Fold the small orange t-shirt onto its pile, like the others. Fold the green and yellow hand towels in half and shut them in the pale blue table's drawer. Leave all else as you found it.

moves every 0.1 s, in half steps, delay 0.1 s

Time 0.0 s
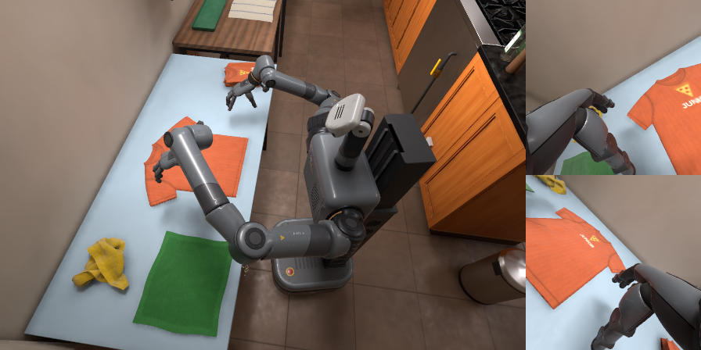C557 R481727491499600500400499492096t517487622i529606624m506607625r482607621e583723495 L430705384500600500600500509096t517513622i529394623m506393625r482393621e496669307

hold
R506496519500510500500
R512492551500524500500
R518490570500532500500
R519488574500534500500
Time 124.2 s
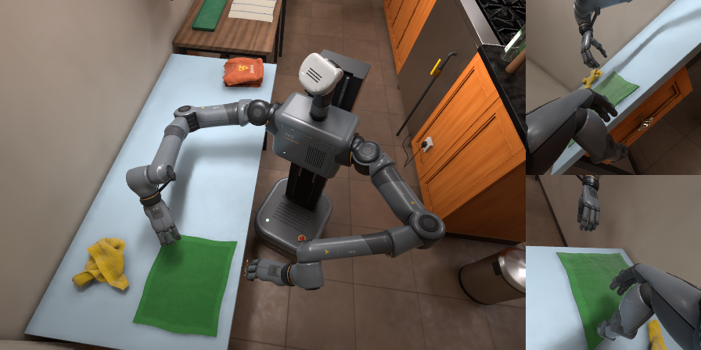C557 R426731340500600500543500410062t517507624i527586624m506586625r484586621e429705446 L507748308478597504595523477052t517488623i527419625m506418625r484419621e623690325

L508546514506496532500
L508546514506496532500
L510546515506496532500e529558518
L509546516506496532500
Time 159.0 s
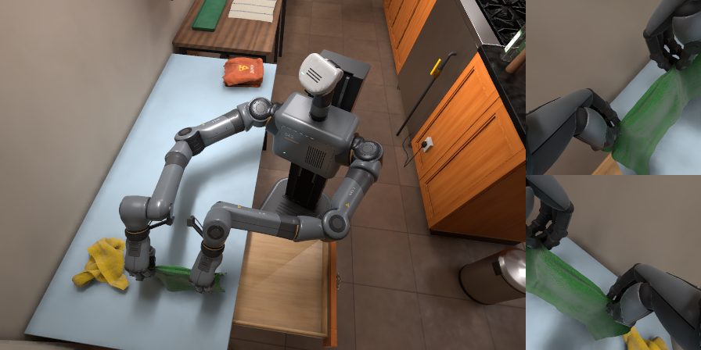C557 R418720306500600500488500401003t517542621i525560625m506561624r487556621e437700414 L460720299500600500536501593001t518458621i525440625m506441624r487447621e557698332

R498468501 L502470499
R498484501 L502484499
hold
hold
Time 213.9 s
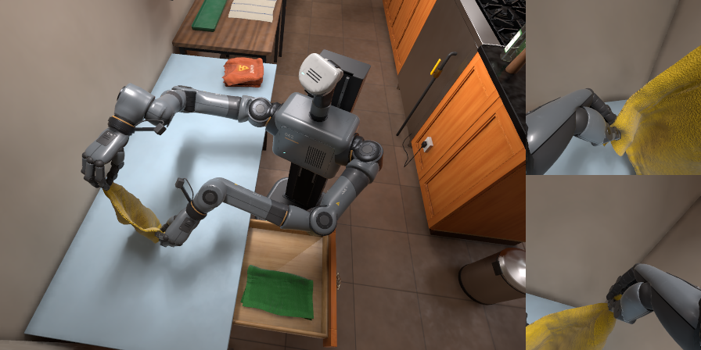C557 R403656341478589460457455422000t518548619i525560624m506560624r487555621e430683449 L427706327430570514520500598000t515461625i524447626m506448625r487453621e551706337

R494508485502496499500 L527486487498504494500
R494508485502496499500 L527486487500504494500
R494510485504496498500 L527484487500502494500
R492510486 L526484489e518490486
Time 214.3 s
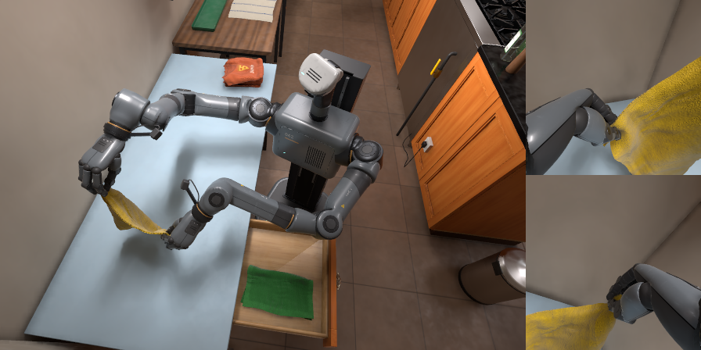C557 R402658338480590461459457420000t518548619i525560624m506560624r487555621e430684446 L433703324434573515523500597000t515461625i524447626m506448625r487453621e555705334

R492508486502498499500 L525484488498502496500e518490486
R495508487502496499500 L525486488500502494500e517492489
R495508487502496499500 L527486487500502494500e517492489
R494510485504496498500 L525484488498502494500e517490489
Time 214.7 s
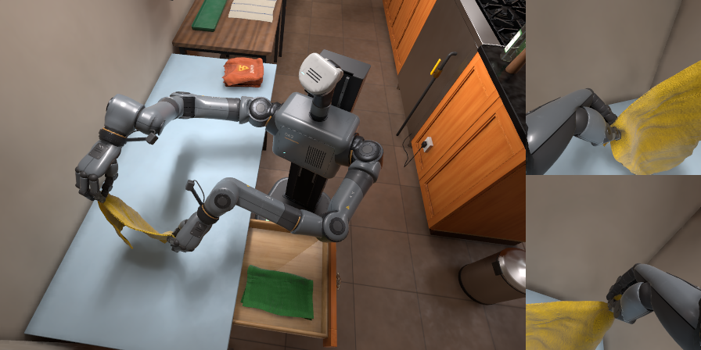C557 R400660335482591463461458418000t518548619i525560624m506560624r487555621e430684443 L439700321437576516524500597000t515461625i524447626m506448625r487453621e558703331

R496512484504496498500 L525480488496500495500
R500512483502496499500 L521476489493498494500
R501510482502496499500 L521472489491498495500
R501510482502494499500 L520472490491498495500
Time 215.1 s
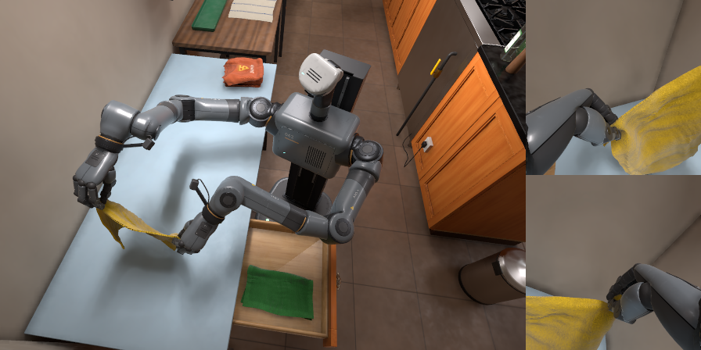C557 R400663331484592464463461416000t518548619i525560624m506560624r487555621e430685439 L444695319439579511523504597000t515461625i524447626m506448625r487453621e561700329

R501512482502494499500 L521474489493498494500
R501512482504496498500 L521474489491498495500
R500512483504496498500 L521474489491496493500
R501510482502494499500 L521474487491496493500
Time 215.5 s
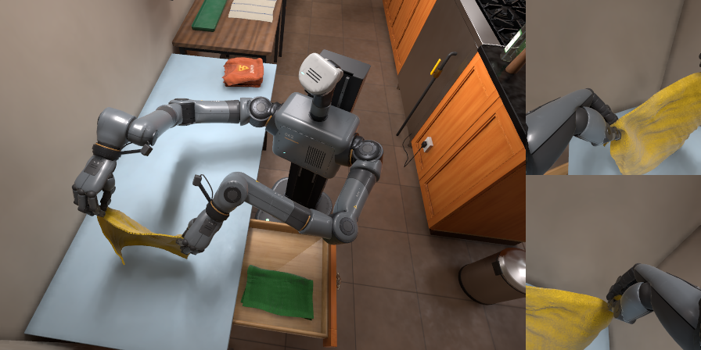C557 R400666327486593466466463413000t518548619i525560624m506560624r487555621e430685435 L449689316443582505521509597000t515461625i524447626m506448625r487453621e562696328

R501512482502494499500 L521474487491498495500
R500512483502496499500 L520474490491498495500
R501512482502496499500 L521474489493498494500
R502512484502494499500 L521474489493498494500
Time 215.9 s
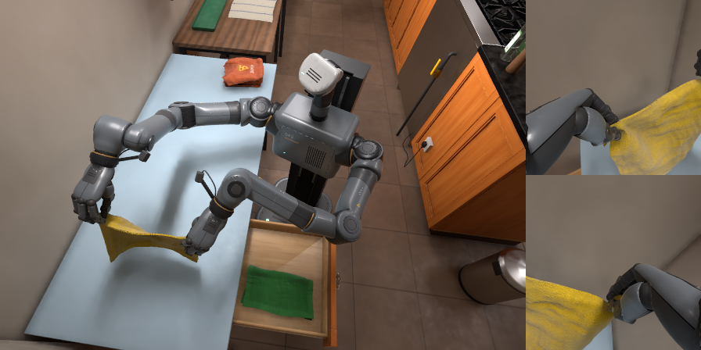C557 R400669323488594467469465412000t518548619i525560624m506560624r487555621e431686431 L453684313446584499520514597000t515461625i524447626m506448625r487453621e564692327

R501510482502494499500 L521474489491498495500
R500510483504496500500 L520472490491498495500
R501512482504496500500 L521474489491496495500
R501514482502494499500 L521474489491496495500e511476495
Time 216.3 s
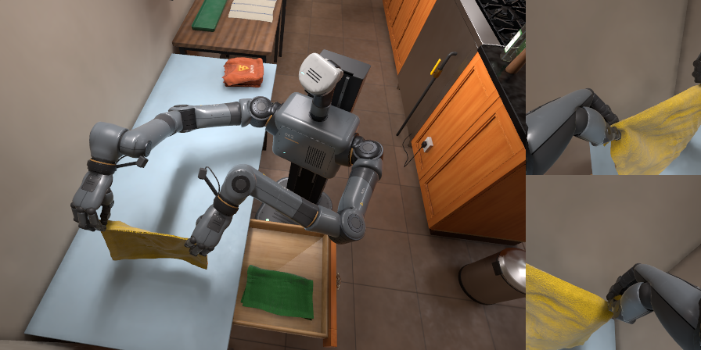C557 R400671319490595469473468409000t518548619i525560624m506560624r487555621e432686427 L458678310450586492519519596000t515461625i524447626m506448626r487453621e565689327

R500512483502494499500 L521474489491498495500
R500510485502496499500 L520476490493498494500
R501508491 L514486492496498495500
hold
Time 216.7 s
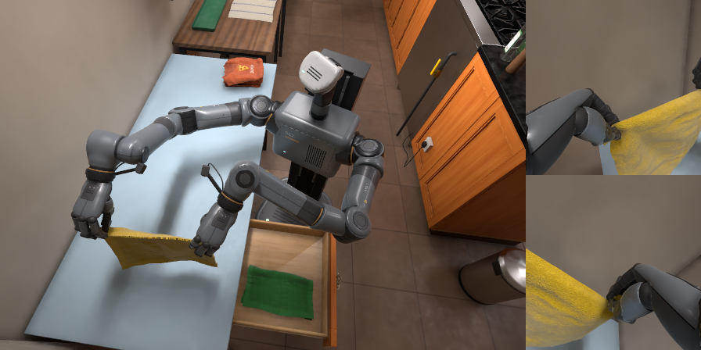C557 R401674316492595470475469408000t518548619i525560624m506560624r487555621e432685425 L462674308453588487518523596000t515461625i524447626m506448626r487453621e567685326

hold
hold
hold
hold
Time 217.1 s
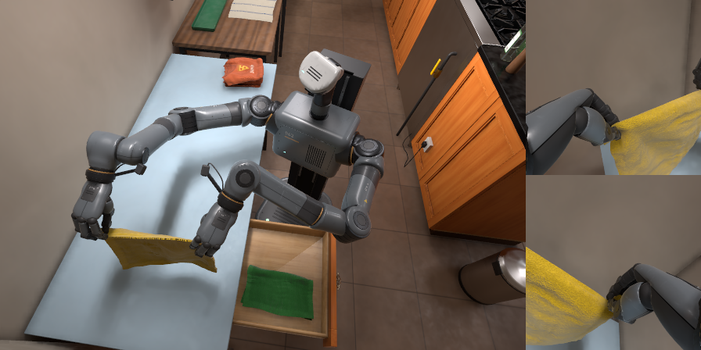C557 R401674316492595470475469408000t518548619i525560624m506560624r487555621e432685425 L462674308454588487518524596000t515461625i524447626m506448626r487453621e567685326

hold
hold
hold
hold
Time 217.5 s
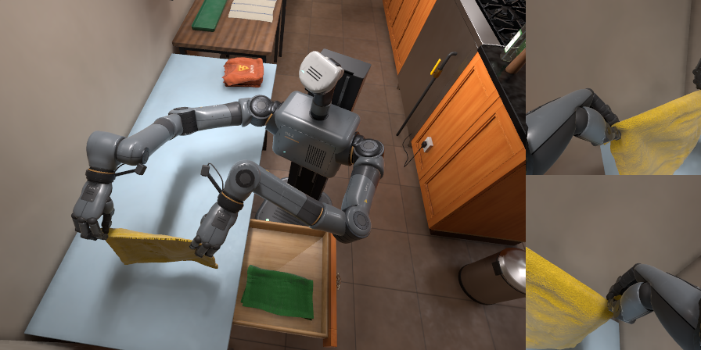C557 R401674316492595470475469408000t518548619i525560624m506560624r487555621e432685425 L462674308454588487518524596000t515461625i524447626m506448626r487453621e567685326

hold
hold
hold
hold
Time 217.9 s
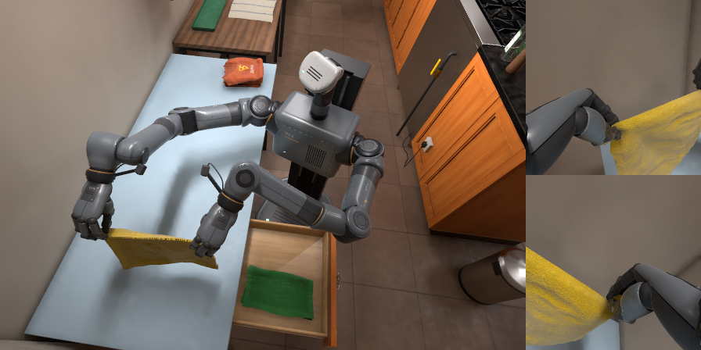C557 R401674316492595470475469408000t518548619i525560624m506560624r487555621e432685425 L462674308454588487518524596000t515461625i524447626m506448626r487453621e567685326

hold
hold
hold
hold
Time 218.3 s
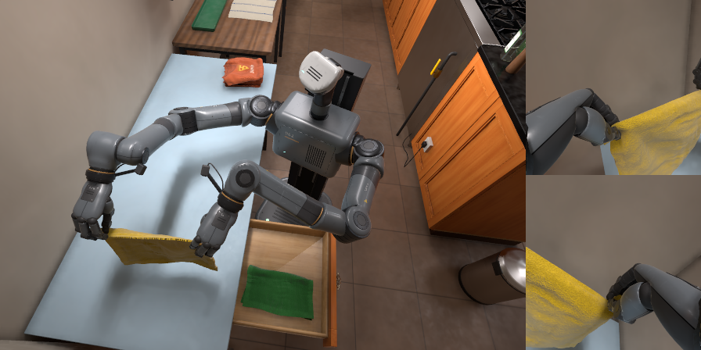C557 R401674316492595470475469408000t518548619i525560624m506560624r487555621e432685425 L462674308454588487518524596000t515461625i524447626m506448626r487453621e567685326

hold
hold
hold
hold
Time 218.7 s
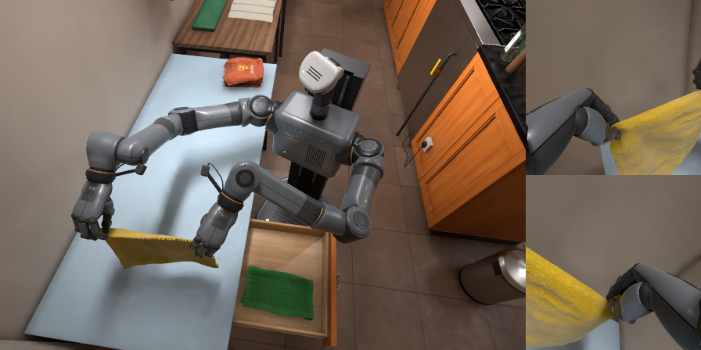C557 R401674316492595470475469408000t518548619i525560624m506560624r487555621e432685425 L462674308454588487518524596000t515461625i524447626m506448626r487453621e567685326

hold
hold
hold
hold
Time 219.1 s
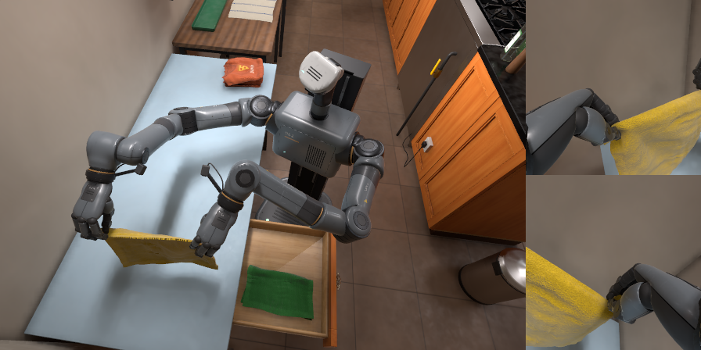C557 R401674316492595470475469408000t518548619i525560624m506560624r487555621e432685425 L462674308454588487518524596000t515461625i524447626m506448626r487453621e567685326

hold
hold
hold
hold
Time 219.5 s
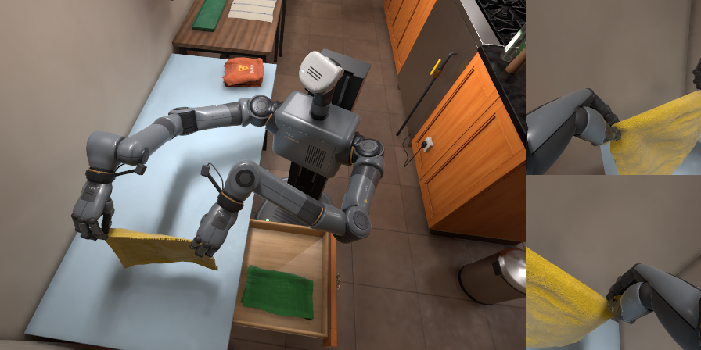C557 R401674316492595470475469408000t518548619i525560624m506560624r487555621e432685425 L462674308454588487518524596000t515461625i524447626m506448626r487453621e567685326

hold
hold
hold
hold
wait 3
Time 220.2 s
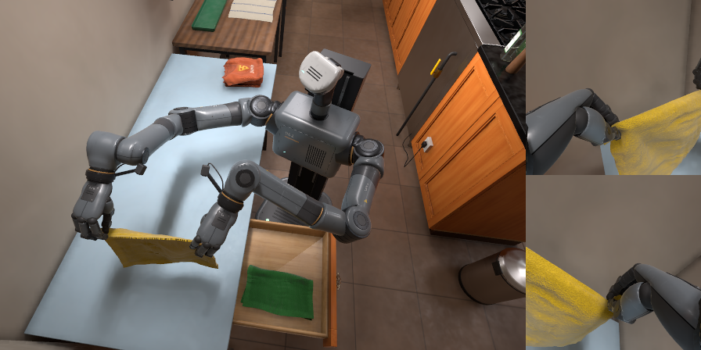C557 R401674316492595470475469408000t518548619i525560624m506560624r487555621e432685425 L462674308454588487518524596000t515461625i524447626m506448626r487453621e567685326

hold
hold
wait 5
R498504486500498500500 L504506490498498501500
R501512470500494500500 L507512480497494499500
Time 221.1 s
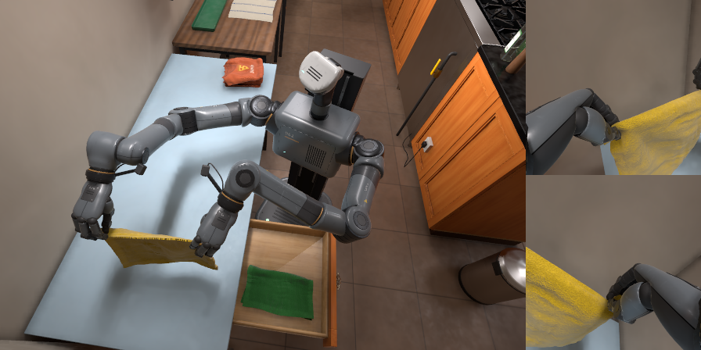C557 R401674316492595470476469408000t518548619i525560624m506560624r487555621e433685423 L462674308454588487518524595000t515461625i524447626m506448626r487453621e567685326

R502516462499494503500 L507516475497494497500
R503516464499494503500 L507516475495494498500
R502514467498494501500 L507514475495494498500
R502514467498494501500 L507514475497494497500
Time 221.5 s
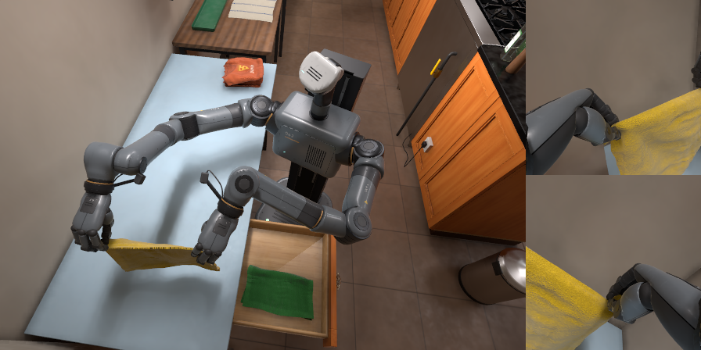C557 R402678307494595469481468407000t518548619i525560624m506560624r487555621e435686417 L463677302456588481514527595000t515461625i524447626m506448626r487453621e568686326

R503514464498494501500 L507514475497494497500
R502514462498494501500 L507516475495494498500
R503514464496494502500 L507516475495494498500
R503516464496494502500 L507514475495492498500
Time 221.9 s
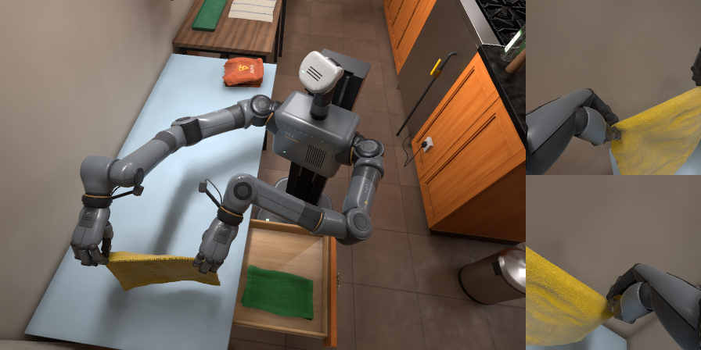C557 R403681298495594467486467407000t518548619i525560624m506560624r487555621e439685410 L464681297459588477510530595000t515461625i524447626m506448626r487453621e569687325

R503514464498494501500 L508514477497492497500
R502514469498494501500 L507516480497494497500
R502518488 L504518494497496497500
R497522510 L503522512498498496500
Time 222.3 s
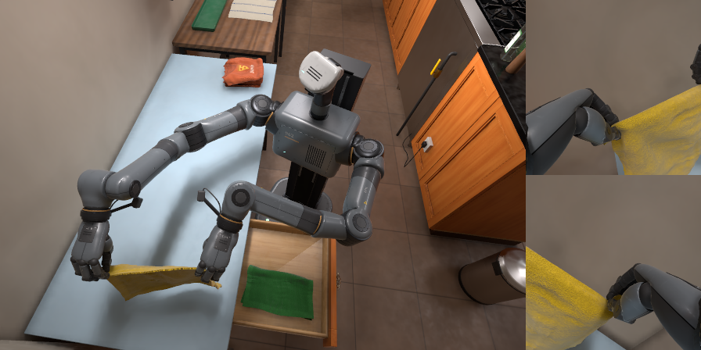C557 R405684292497594466490466407000t518548619i525560624m506560624r487555621e442685405 L465684293462588473507532595000t515461625i524447626m506448626r487453621e569688325

R495522524 L500524522498500496500
R495522526 L498522522498500496500
R496522523 L500522522500500496500
R498522520 L502522521500500494500e501502497
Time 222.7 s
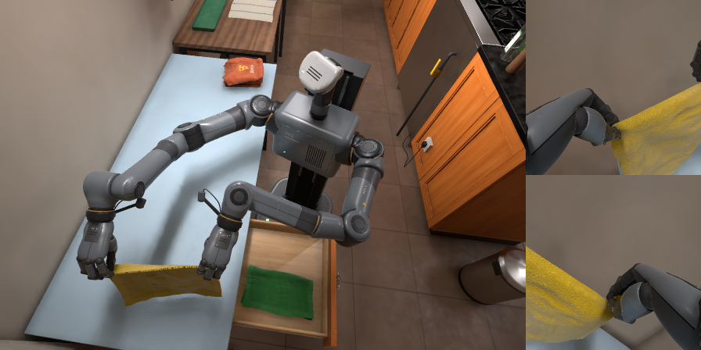C557 R404690297497594466490465407000t518548619i525560624m506560624r487555621e438691411 L465689297465589472507533594000t515461625i524447626m506448626r487453621e568691325

R498522522 L500524522
R497522525 L500522522498500496500
R496522523 L500522522500500496500
R496522523 L500524522500500496500
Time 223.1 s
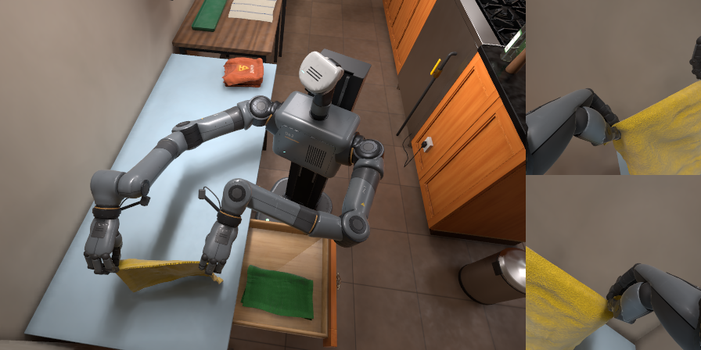C557 R404694301496594466490465407000t518548619i525560624m506560624r487555621e435695417 L465693301468590471508533594000t515461625i524447626m506448625r487453621e568692325

R498522527e486512534 L500526526
R497522529e486510540 L501526530
R498524531 L499524530
R498524531 L499524530
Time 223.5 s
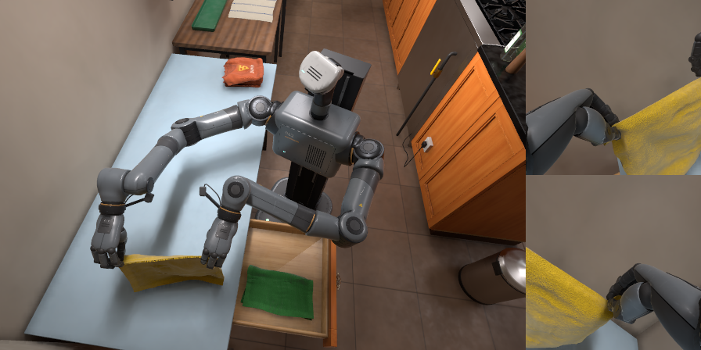C557 R404699306496594465490465407000t518548619i525560624m506560624r487555621e432698425 L465699307469591471509533594000t515461625i524447626m506448626r487453621e567694326

R496522532 L501524530
R498524531 L499526530
R498524531 L499524530
R498522531 L501524530
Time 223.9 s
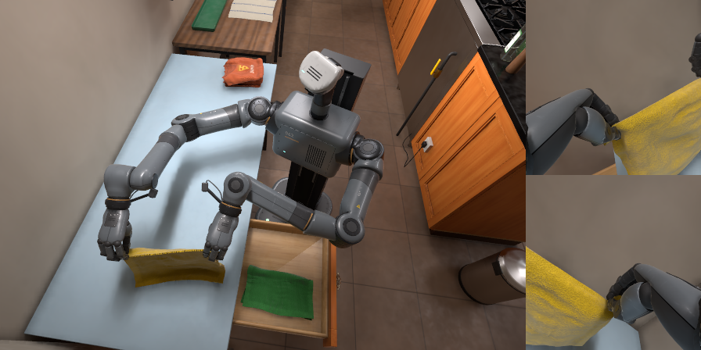C557 R404704312496594465490465407000t518548619i525560624m506560624r487555621e431701433 L465704313469591471509533594000t515461625i524447626m506448625r487453621e566697327

R498522531 L501524530
R498524531 L501524530
R498524531 L499524530
R498522531 L499524530e493504503
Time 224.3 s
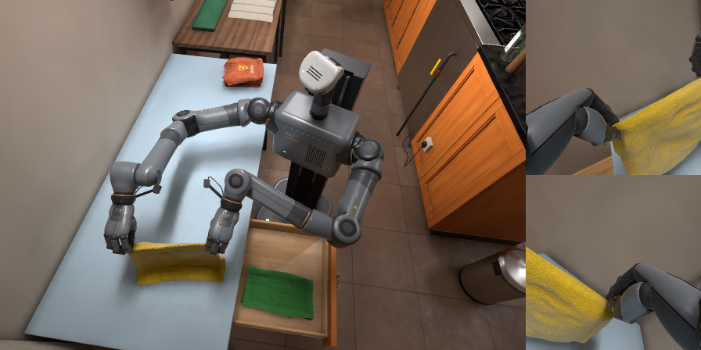C557 R404710319496594465490465407000t518548619i525560624m506560624r487555621e430703441 L465709320469591471509533594000t515461625i524447626m506448625r487453621e565701328

R498522531 L501524530499500498500e495508504
R499524530 L501522530e493510505
R498522531 L499524530
R498524531 L501524530
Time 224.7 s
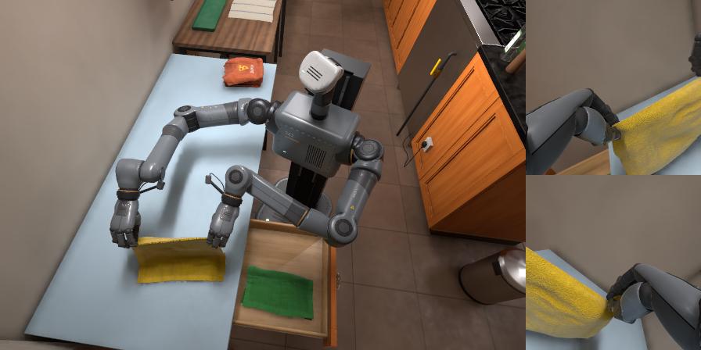C557 R404715325496594465490465407000t518548619i525560624m506560624r487555621e430705448 L465715326470591471509533594000t515461625i524447626m506448625r487453621e563702329

R498522531 L501524530
R498524531 L499526530
R498522531 L499524530
R499522530 L501522530
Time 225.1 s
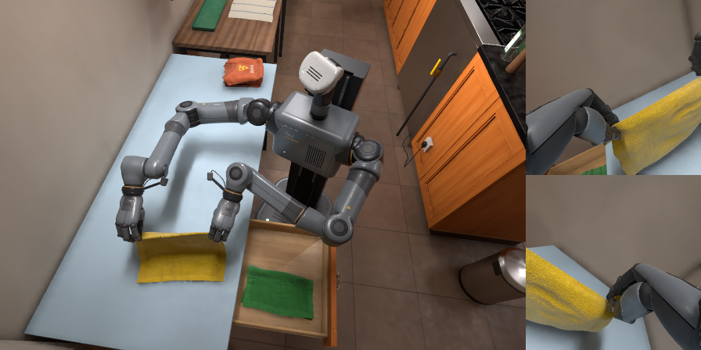C557 R403720332496594465490465407000t518548619i525560624m506560624r487555621e430705456 L465721333470591471509533594000t515461625i524447626m506448626r487453621e561705330

R499524530 L501524530
R499522529 L500522526
R499512518e501488519 L500512517
L500504506
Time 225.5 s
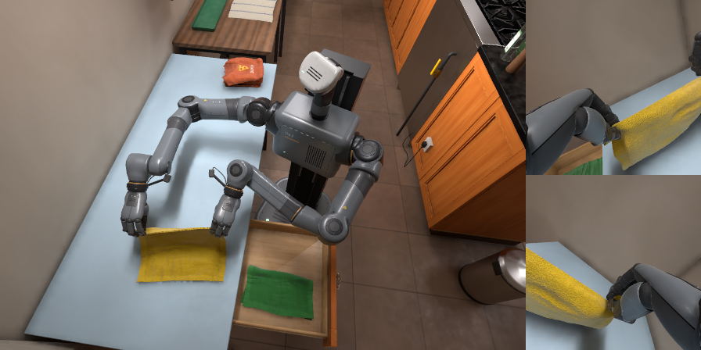C557 R403725338496594465490465407000t518548619i525560624m506560624r487555621e431704462 L464725338470591471509533594000t515461625i524447626m506448625r487453621e559708332

hold
hold
hold
hold
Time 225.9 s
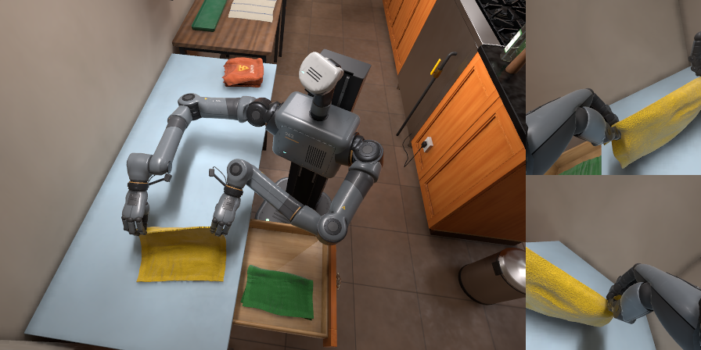C557 R403725338497594465490465407000t518548619i525560624m506560624r487555621e431703462 L464725339470591471509533594000t515461625i524447626m506448625r487453621e559708332

hold
R498508512 L502508510e498496501
R499518524 L501518523
R499522530 L499522530499500498500
R497522529 L499522530
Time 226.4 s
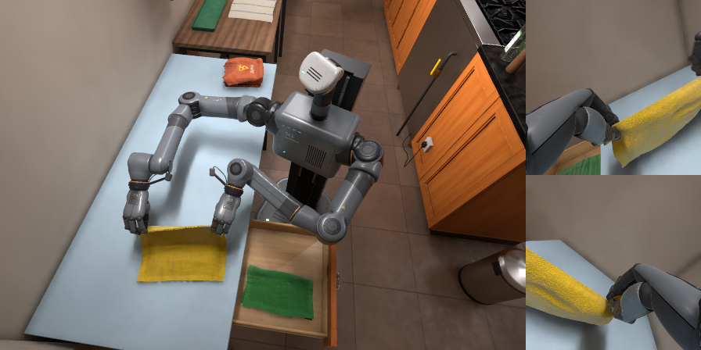C557 R403728342496594465490465407000t518548619i525560624m506560624r487555621e432702467 L464728343470591471509533594000t515461625i524447626m506448625r487453621e558709333

R499522529 L500522526501500497500
R501522528 L500522526501500497500
R499520529 L501520528
R499520529 L501520528499500498500e490494506
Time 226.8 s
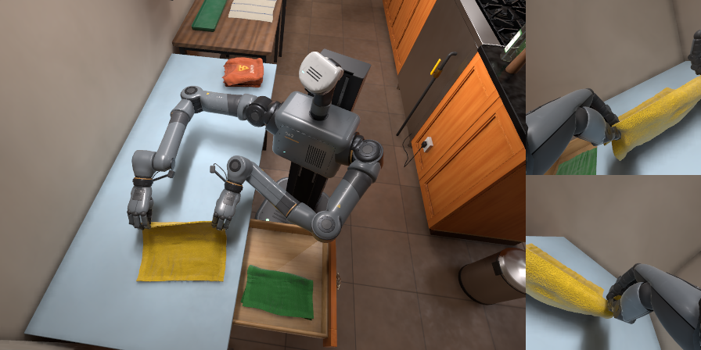C557 R403732347496594465490465407000t518548619i525560624m506560624r487555621e433700472 L464732348471591471509533594000t515461625i524447626m506448625r487453621e555712336

R499522529 L501522528e488478503
R499522529 L501522528499502498500e484474504
R501522528 L501522528e486476503
R501522528 L501520528501500497500e483474507
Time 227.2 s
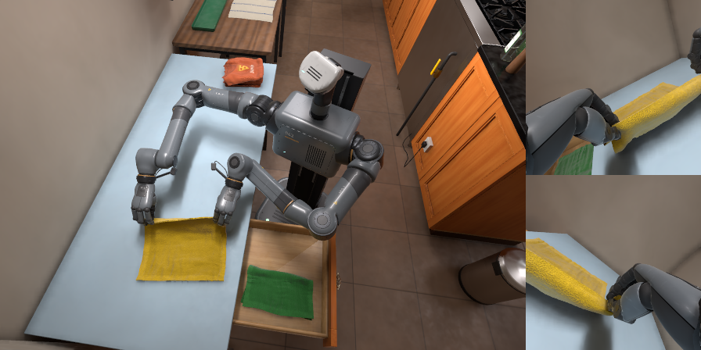C557 R403737353496594465490465407000t518548619i525559624m506560624r487555621e435697478 L464737354472591470510534594000t515461625i524447626m506448625r487453621e552707337

R499522529 L501520528e480476510
R499520529 L501520528499500498500e482476509
R499522529 L500520526499500498500e479476513
R499522529e509500518 L501520528499500498500e483472511
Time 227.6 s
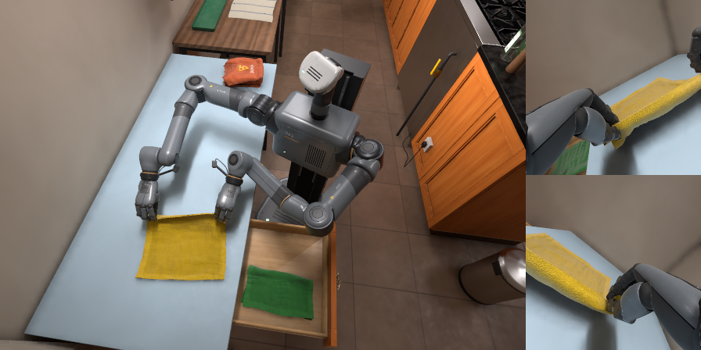C557 R403742359496594465490465407000t518548619i525560624m506560624r487555621e437695482 L464742360474592470511534594000t515461625i524447626m506448625r487453621e548701339

R501522528 L501520528e482476514
R501522528 L501520528501500497500e479476517
R501520528 L501520528501500497500e478478520
R501522528 L500522526e480476519
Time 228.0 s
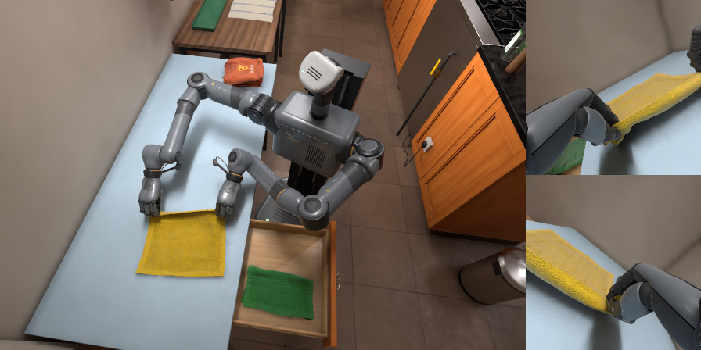C557 R403748366496594465490465407000t518548619i525560624m506560624r487555621e439696486 L464748367475592470511534593000t515461625i524447626m506448625r487453621e543696343

R499522529 L501522528499500498500e480478521
R499522529 L501520528e484492519
R500520526 L501520528501500497500
R499520524 L500520526501500497500
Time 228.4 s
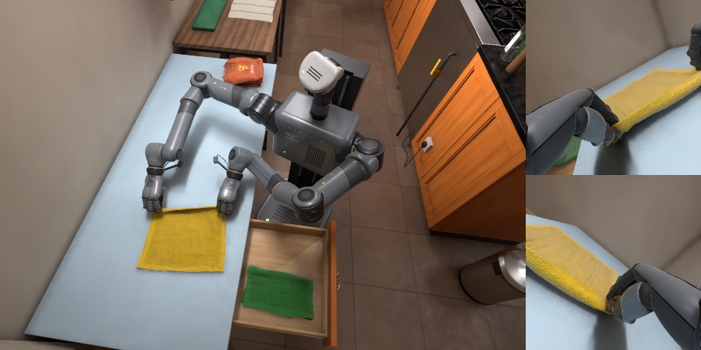C557 R403753372496594465490465407000t518548619i525560624m506560624r487555621e442698491 L464752373477592469511534593000t515461625i524447626m506448625r487453621e539694348

R500512515 L500514515
R500504506
L502500499
hold
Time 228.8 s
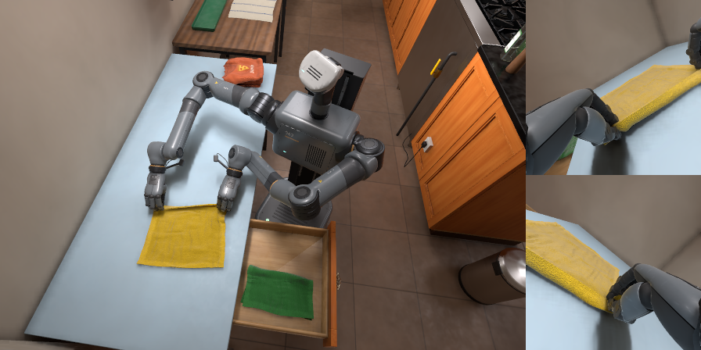C557 R402754374496594465490465407000t518548619i525560624m506560624r487555621e443700492 L464754375477592470512534593000t515461625i524447626m506448625r487453621e538696349

Rt501512495i499487495m500496498 Lt505469486i498519492m500511495
R499500503t501508497i499489497m500497499 L501498502t504476490i499514494m500507496r500497500
R500500504t500506498i499490497m500498499 L502498504t503488496i499507497m500503498r500496500
R500500506t500501500i499492498r500501500 L500500506t502503499i500495499m500494499r499493500
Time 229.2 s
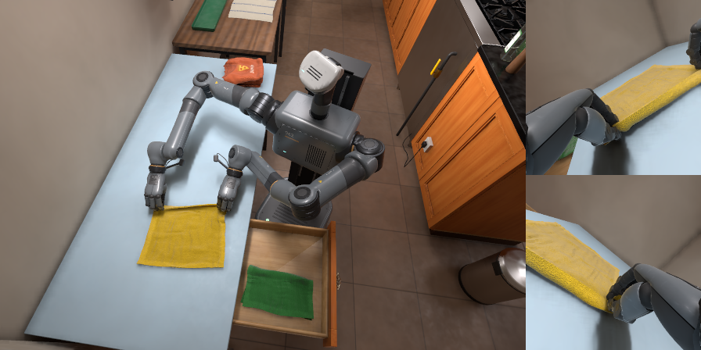C557 R402754374496594465490465407000t518547620i525560625m506560624r487555621e443700492 L464754375477593470512533593000t515461624i524446626m506447625r487450621e538696349

R500500506t499492502i500498499m500501500r500504500 L500500506t502499499i500500499m500499499r500496500
R500500504t499485503i500503500m500503501r499508500 L500500506t501504499i500496499m500494499r499492500
R500500504502498499500t499486503i500503500m500502501r500505500 L500500506t501502499i500498499m500498500r500496500
R500500506t499486502i501508501m500505501r499507500 L500500506t501509499i501492499m500493500r499492500e497492503
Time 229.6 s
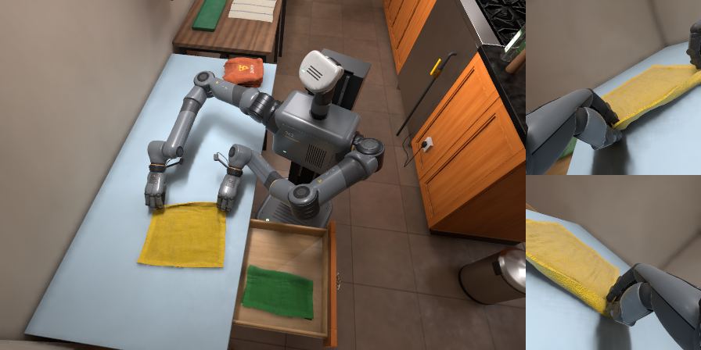C557 R402754376497594466490466406011t517533623i525561624m506562624r486562621e444700493 L464754377477593470512533594005t517464623i524442624m506442624r486442621e537696350

R500498506500500500500t500495500i500503500m500502500r500502500 L500498506t500503500i500497500m500498500r500497500e492484507
R500500506t500493500i501507500m500506500r499506500 L500498506t499507500i501493500m500493500r499493500e494482507
R502500504t500499500i500501500m500502500r500501500 L500500506t499503500i500497500m500496500r500496500e496484506
R502500504t500494500i501506500m500507500r499506500 L500500504t500508500i501492500m500491500r499491500e492482507
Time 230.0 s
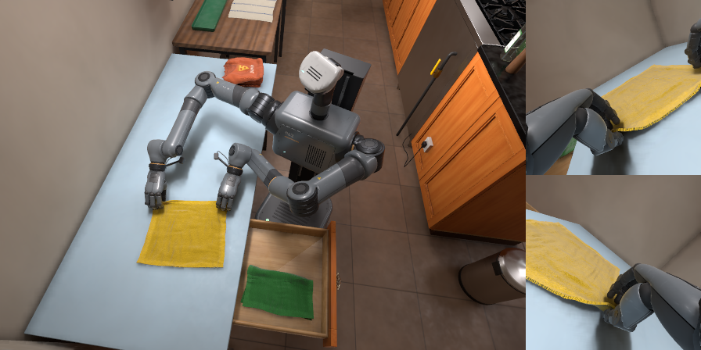C557 R402754377496594466490466407023t517527624i525566625m506566625r486566621e445701494 L464754378477593470512534593019t517471623i525435624m506436624r486436621e536693351

R500500506t500498500i500502500m500502500r500503500 L500500504t500503500i500498500m500497500r500497500e492482507
R500500506t500493500i501507500m500507500r499507500 L500498504t500507500i501494500m500493500r499493500
R500498506 L500498506t500507500i501494500m500494500r499494500
R499498509m500504500 L502498510e496494506
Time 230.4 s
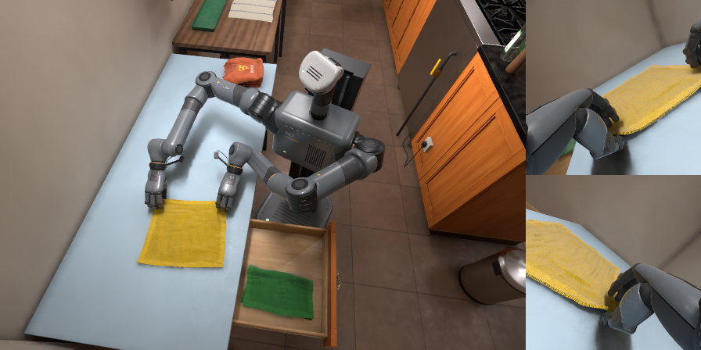C557 R402754378496594466490466407034t517522624i526572625m506573625r485573621e445702495 L464754379477593470512534593031t517477623i526429624m506429624r485429621e535690353

R499496513502500499500 L502496514501500497500t500502500i500498500m500498500r500498500e493486509
R499496518 L501496519t500501500i500499500m500499500r500499500e492484512
R499496518 L501496519501502497500e494482511
R498496516503500501500 L502496516e493486514
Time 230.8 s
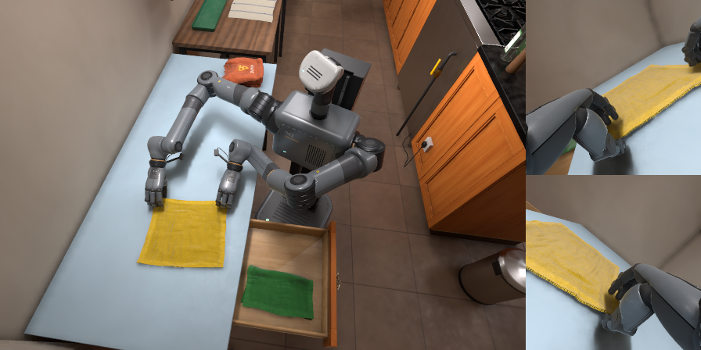C557 R402753382497594467490466406037t517520624i526574625m506574625r485574621e447703497 L464754383479593470513533594037t517480623i526427624m506426624r485426621e533687356

R498496516t500499500i500501500m500501500r500501500 L502494516501500497500t500501500i500499500m500499500r500499500e492484516
R498496516502500499500 L502496516e493490514
R497496519502500499500 L503496518502500499500
R497496519 L502496516503500497500
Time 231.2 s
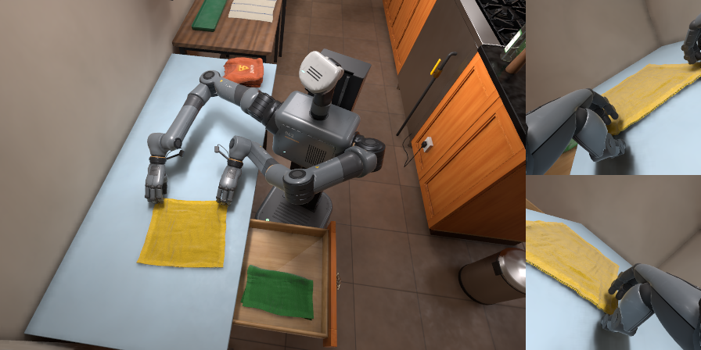C557 R401753386497595468490468406039t517519623i526575625m506575625r485575621e449704500 L465753386480594471513532594038t517481623i526426624m506425624r485425621e532685358

R497492514502500499500t500498500i500502500m500502500r500502500 L502494514503500497500t500502500i500498500m500498500r500498500e500510500
R500480504508500499500e495482498 L500480506507500495500e505490491
R500464496513500499500t500497500i500502500m500502500r500502500e487460488 L500464496510502494500t500504500i500497500m500497500r500497500e509462490
R501456491514500498500i500502500m500502500r500502500 L499456492512502493500e513446488
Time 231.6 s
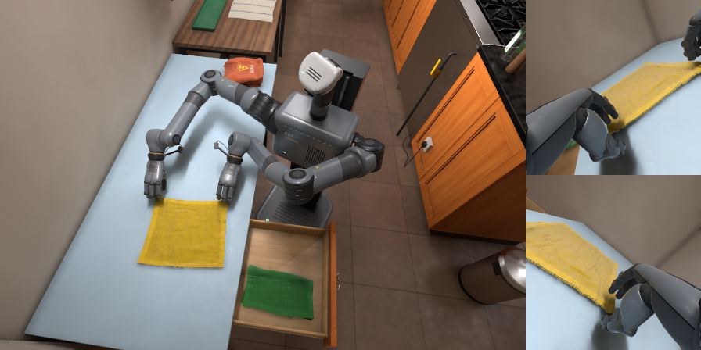C557 R401748387497596473490473404043t516517623i526576625m506577625r485576621e448700499 L465748388483596476515527595043t517482623i526424624m506423624r485423621e533682357

R501458491516500498500t500497500i500502500m500502500r500502500 L500458494514502492500t500503500i500497500m500497500r500497500e515448490
R501456491514500498500i500502500m500502500r500503500 L499456492514502492500e516450491
R501458491514500498500t500498500i500502500m500502500 L499456492513502490500t500502500i500498500m500498500r500497500e519448492
R501458491514500498500t500497500i500503500m500503500r500503500 L499456492513500490500t500503500i500498500m500498500e518448497
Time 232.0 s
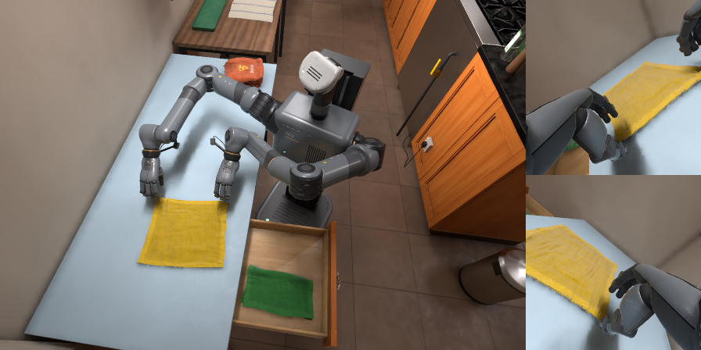C557 R401739386499599485489484402047t516515623i526579625m506579625r485579621e445693495 L465739387489598486518516597048t517485623i526421624m506421624r484420621e536671355

R501458491514500498500m500502500 L500460494514500492500e517454500
R500476496 L500476496e513472499
R500492500503500501500 L499490498
hold
